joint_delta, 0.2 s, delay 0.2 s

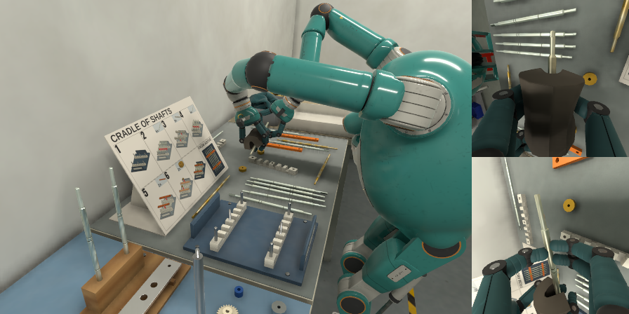R joints 135 49 -125 131 48 -58 -53, 482 -101 124, 60 3 -80, -80 1 -60, 3, tips 0 -11 129, 12 7 130, -12 10 131. L joints 116 31 -101 70 -51 84 54, 464 13 108, -40 1 -92, 92 0 -40, 10, tips 0 13 143, 12 -14 144, -12 -13 145. Torso joints 437. Base. Camera 164 975 554, 33 -84 -43, -93 -38 1

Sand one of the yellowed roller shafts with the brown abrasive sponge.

R499502501501499500504497t500516488i500488493m500482487 L496501498507497493503490t500491498i500508499m500508498 B500500500
